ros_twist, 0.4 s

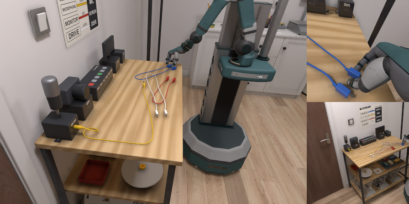R 60 -430 15, 37 -18 -91, -57 -82 -6, 11, tips 15 28 124, 16 64 124, 6 44 73. Base. Camera 1284 -403 525, -83 -8 -55, -13 99 5

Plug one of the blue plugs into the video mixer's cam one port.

twist: {linear: {x: 0.000, y: 0.000, z: 0.000}, angular: {x: 0.00, y: 0.00, z: 0.00}}
gripper: {position: 0.003}
thumb: {thumb_x: 0.001, thumb_y: 0.024, thumb_z: 0.000}
index: {index_x: 0.001, index_y: -0.021, index_z: 0.000}
middle: {middle_x: 0.000, middle_y: -0.001, middle_z: 0.002}
cmd_vel: {linear: {x: 0.000, y: 0.000}, angular: {z: 0.000}}
